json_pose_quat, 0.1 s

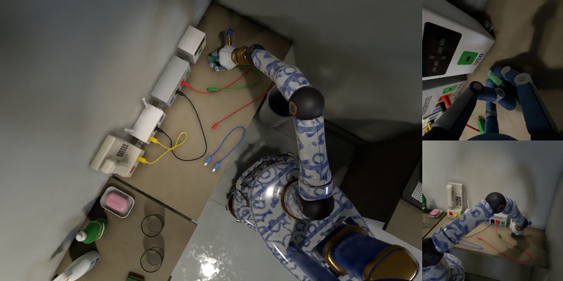R 709 -108 19, 57 32 -76, -66 -37 -66, 21, tips 0 29 102, 14 3 148, -13 3 148. Base. Camera 332 203 1360, 9 -7 -99, -64 -77 -1
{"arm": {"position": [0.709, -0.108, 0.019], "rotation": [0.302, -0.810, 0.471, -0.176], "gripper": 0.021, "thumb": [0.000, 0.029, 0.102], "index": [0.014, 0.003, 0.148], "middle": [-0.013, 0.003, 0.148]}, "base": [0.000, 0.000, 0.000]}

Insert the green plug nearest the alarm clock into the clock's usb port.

{"arm": {"gripper": 0.030, "thumb": [0.000, 0.029, 0.103], "index": [0.021, 0.007, 0.148], "middle": [-0.020, 0.007, 0.148]}}
